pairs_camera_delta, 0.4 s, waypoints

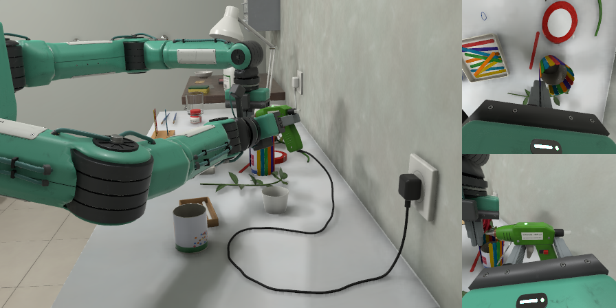R 126 -76 1068, 69 -22 69, 66 -18 -73, 55. L 48 -57 1231, 4 95 31, 94 7 -33, 1. Base. Camera 438, -4 -95 -30

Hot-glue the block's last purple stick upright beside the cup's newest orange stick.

R: position x=+0 y=+0 z=+0 rotation rx=-0.1 ry=-0.1 rz=+0.0 grip=-1 | L: position x=+2 y=+4 z=+6 rotation rx=+0.0 ry=+3.3 rz=+1.3 grip=-1 | base forward=+0 left=+0 turn_left=+0.0
